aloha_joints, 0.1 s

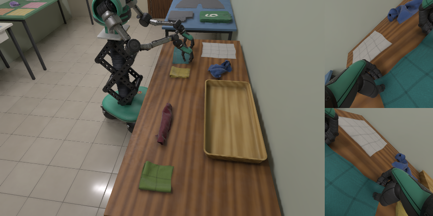R joints 39 22 -48 82 17 -62 38, 576 -88 800, 1 -1 -100, 99 11 1, 19, tips 15 30 125, 21 63 125, 4 63 125, -12 64 122, -28 65 109. L joints 29 18 -30 84 13 -63 23, 574 135 798, 0 0 -100, -99 11 0, 18, tips 15 -30 125, 21 -63 125, 4 -63 126, -12 -63 122, -28 -65 109. Torso joints 300. Base. Camera 627 -1676 1680, -13 74 -66, 99 14 -3
[0.502, 0.309, -0.525, 1.469, 0.232, -1.103, 0.399, 0.19, 0.015, -0.030, 0.125, 0.021, -0.063, 0.125, 0.004, -0.063, 0.126, -0.012, -0.063, 0.122, -0.028, -0.065, 0.109, 0.677, 0.376, -0.841, 1.426, 0.289, -1.078, 0.660, 0.19, 0.015, 0.030, 0.125, 0.021, 0.063, 0.125, 0.004, 0.063, 0.125, -0.012, 0.064, 0.122, -0.028, 0.065, 0.109, 0.300, 0.000, 0.000, 0.000]

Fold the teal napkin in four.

[0.515, 0.302, -0.526, 1.448, 0.233, -1.098, 0.394, 0.28, 0.015, -0.026, 0.125, 0.021, -0.068, 0.125, 0.004, -0.068, 0.125, -0.012, -0.068, 0.122, -0.028, -0.070, 0.109, 0.688, 0.366, -0.840, 1.405, 0.292, -1.071, 0.653, 0.28, 0.015, 0.026, 0.125, 0.021, 0.068, 0.125, 0.004, 0.068, 0.125, -0.012, 0.068, 0.122, -0.028, 0.070, 0.109, 0.300, 0.000, 0.000, 0.000]
